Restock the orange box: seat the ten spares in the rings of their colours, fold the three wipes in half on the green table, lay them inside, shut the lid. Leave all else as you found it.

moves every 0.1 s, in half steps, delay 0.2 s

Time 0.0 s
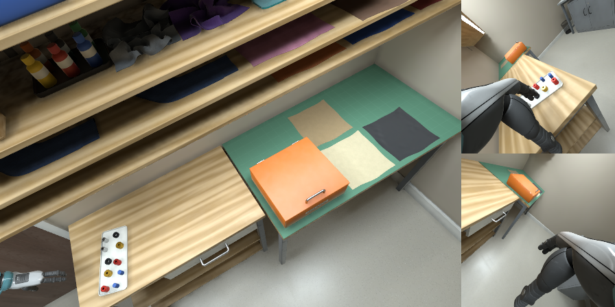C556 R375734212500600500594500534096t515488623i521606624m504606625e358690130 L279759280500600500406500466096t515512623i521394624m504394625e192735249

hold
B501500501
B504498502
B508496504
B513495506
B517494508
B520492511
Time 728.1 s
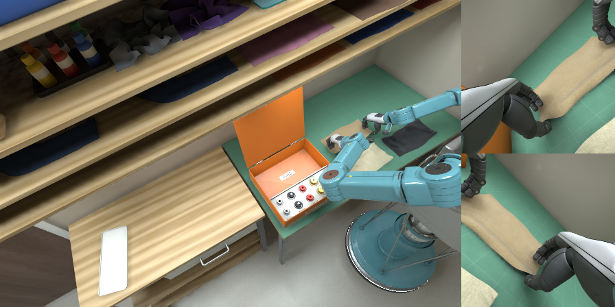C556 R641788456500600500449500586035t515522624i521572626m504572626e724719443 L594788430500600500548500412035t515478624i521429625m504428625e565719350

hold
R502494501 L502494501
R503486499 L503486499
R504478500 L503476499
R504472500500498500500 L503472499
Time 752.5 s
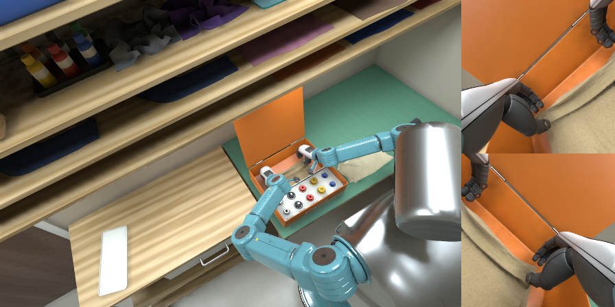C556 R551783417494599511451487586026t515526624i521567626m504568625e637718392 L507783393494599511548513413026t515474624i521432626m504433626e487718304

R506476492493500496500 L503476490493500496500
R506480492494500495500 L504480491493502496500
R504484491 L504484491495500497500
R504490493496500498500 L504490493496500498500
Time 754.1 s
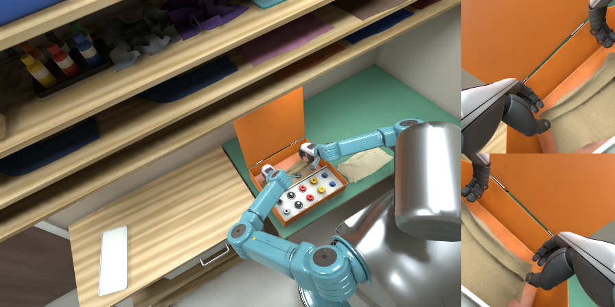C556 R554778413498600502451497587026t515526624i521567626m504568625e639715394 L510778389499600502548502412026t515474624i521432626m504433626e485715305

R506532487492500494500 L513530500491500496500
R504528493493500496500 L511528501494500495500
R504524493493500496500 L508524502495500496500
R502518496 L506518501496500498500e508500511
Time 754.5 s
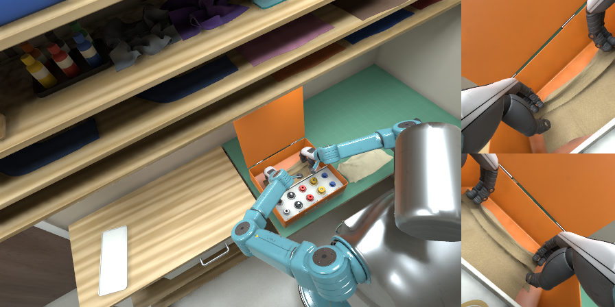C556 R556784410502600497451504587026t515526624i521567626m504568625e638716394 L513784389502600496548495412026t515474624i521432626m504433626e488717307

R501514498496500498500 L504512500496500498500
L500508500
hold
R500500500
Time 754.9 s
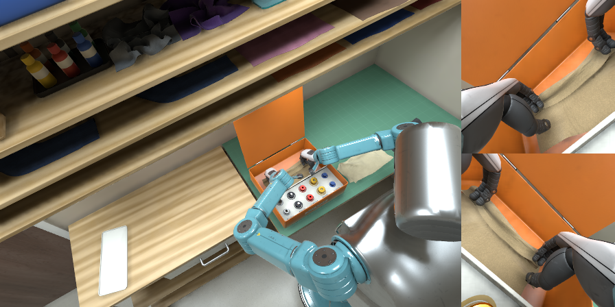C556 R556787410504600494451507587026t515526624i521567626m504568625e638717393 L514787389504600494548493412026t515474624i521432626m504433626e489717308

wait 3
R500502500 L500502500
R500504500
R500504500 L500504500
R500504500 L500504500
R500504500 L500504500
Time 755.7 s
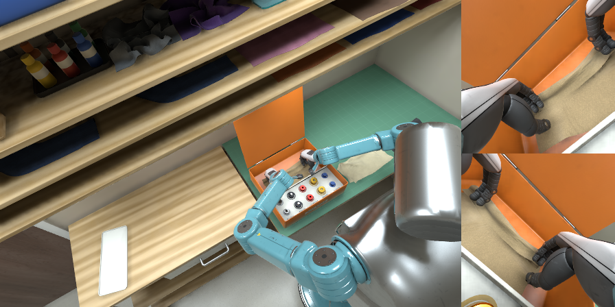C556 R556787410504600494451507587026t515526624i521567626m504568625e637717393 L514787389504600494548493412026t515474624i521432626m504433626e489717308

R501504498 L500504500
R501504498 L500504500
R501506498 L500504500
L500506500
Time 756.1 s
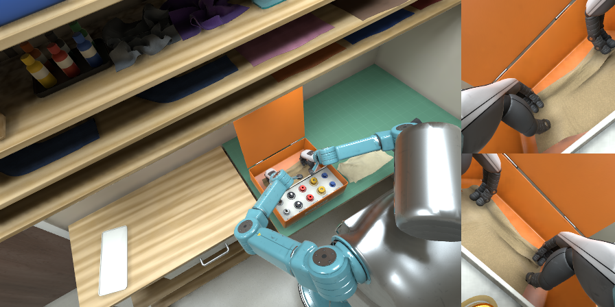C556 R556788410504600494451507587026t515526624i521567626m504568625e637717393 L514788389504600494548493412026t515474624i521432626m504433626e489718308

L501506498
R502502501
Rm500499500 Lm500499500
L501504498
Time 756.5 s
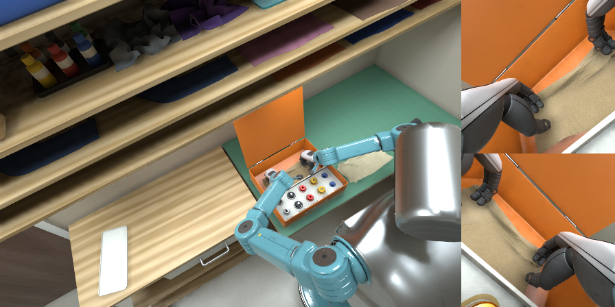C556 R556788409503600494451507587026t515526624i521567625m504568625e637717392 L514788389503600494548493412026t515474624i521433625m504433625e490718308

R500504500
Lm500499500
hold
Lm501499500
hold
Lm500499501
hold
R500502504i499501500
R498504508 L500504500
R496504509
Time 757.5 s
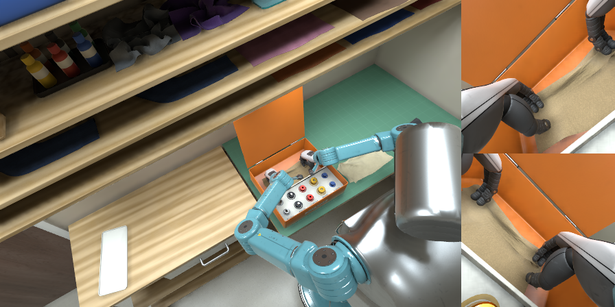C556 R556788410503600494451507587026t515526624i521567625m504567625e637717392 L514788389503600494548493412026t515474624i521433625m504432625e490718308

R496502509i500502500m500501500
R497502510 L500502500
R497502510
R496502509 L499504502
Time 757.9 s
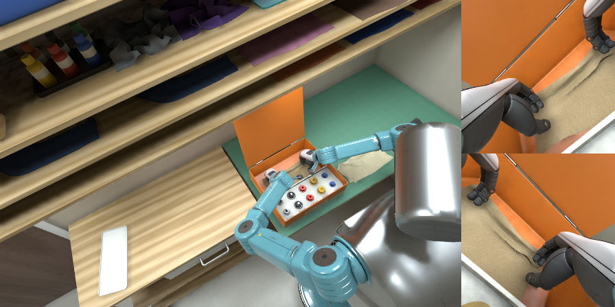C556 R555789411504600494451507587025t515526624i520566625m504567625e637717392 L514788389504600494548493412026t515474624i521433625m504433625e490718308

R496502509
R495502511i501502501 Li500499500
R495502511m499502501 L500502500
R495502511
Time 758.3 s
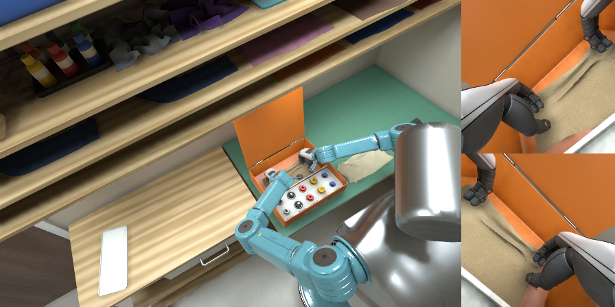C556 R555789413504600494451507587025t515526624i521567625m504567625e636717393 L514788389504600494548493412026t515474624i521433625m504433625e490718309

R497502510i501503501 L497502501
R497504510 L497504501i500499500
R497502512m500501500
R495502511
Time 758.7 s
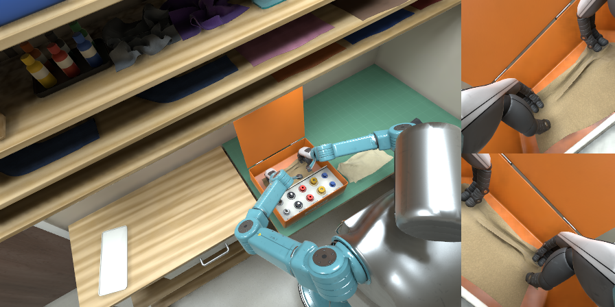C556 R554789415503600494451507587026t515526624i522567625m503568625e635717393 L513788390504600494548493412026t515474624i521433625m504433625e490718309

R495504511 L499504502m500498500
R496502509i499503500m501500500
R497502510
R497502512
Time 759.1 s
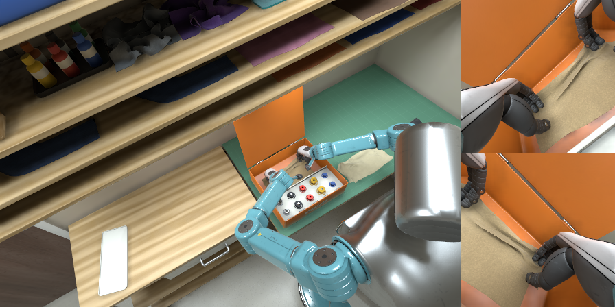C556 R553789417504600494451507587026t515526624i522567625m504568625e634716393 L513788390504600494548493412026t515474624i521433625m504433625e490718309

R497502512i500503501
hold
Ri500502501 Li500499501
Lm499499501
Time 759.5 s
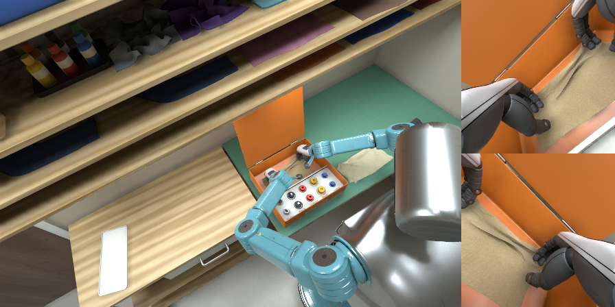C556 R552788418503600494451507587027t515526624i521568625m504568625e633716393 L513788390504600494548493412026t515474624i521433625m504432625e490718309

Rm500499500 L497504501
hold
L498504499
R499500502500500500500 L498502499i500498500
R500494500i500502500 L500494500m500499501
R503482499502500501500 L500484500501498503500m501499501
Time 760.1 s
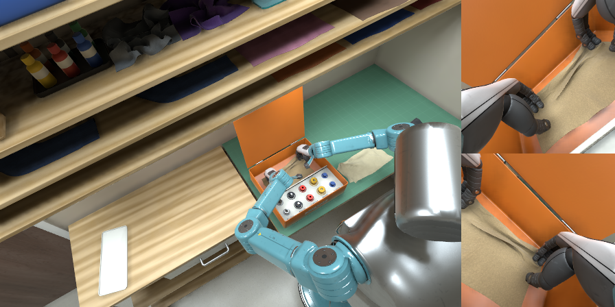C556 R552788418503600494450507587026t515526624i521568626m504567625e633716393 L513788390504600494548493412026t515474624i521433626m503433625e490718309

R502468496i500499500 L502472501m501500500
R502462492504500502500 L503464499504500502500i500501500
R501460489504500502500 L501462498504500502500m500501499
R502462487504500502500 L498462495504500502500
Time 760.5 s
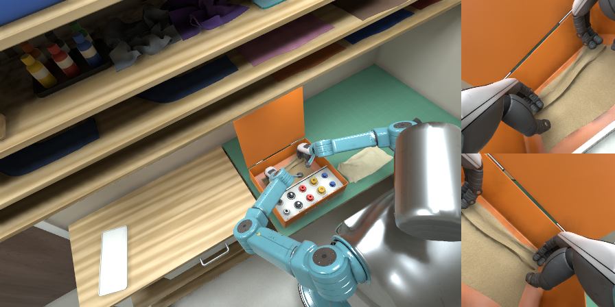C556 R553784418503600495450506587027t515526624i521569626m504567625e634715394 L514784390503600495548494413027t515474624i521431626m504432626e489717309

R501462485504500502500 L498462495504500502500
R503466481504500502500 L498464495504500502500
R503470481504500502500 L496470494503500504500
R503478484e505490507 L498476495
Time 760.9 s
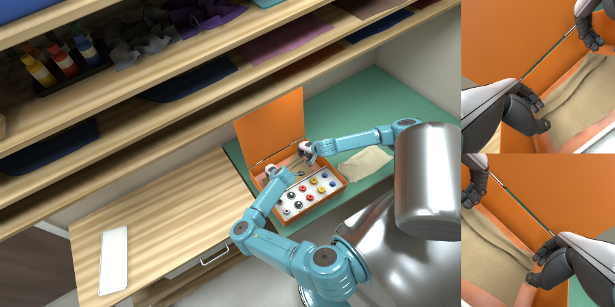C556 R553775414501600498450502587026t515526624i521568626m504567625e638713395 L513775389501600498548498413027t515474624i521432626m504433625e485714307

R501484489502500501500 L497482496502500501500
R502490492 L496488498
R500494496
hold
